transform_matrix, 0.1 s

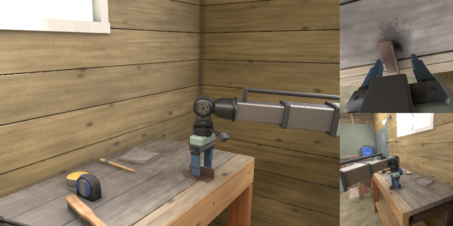R 483 618 30, 0 0 -100, 43 -90 0, 72. Camera -358 1196 450, 86 -46 -22, -47 -88 0
matrix: 0.902 0.431 0.002 0.483 0.431 -0.902 0.002 0.618 0.003 -0.001 -1.000 0.030; gripper: 0.072

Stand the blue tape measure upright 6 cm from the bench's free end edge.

matrix: 0.902 0.431 0.003 0.483 0.431 -0.902 0.003 0.618 0.004 -0.001 -1.000 0.048
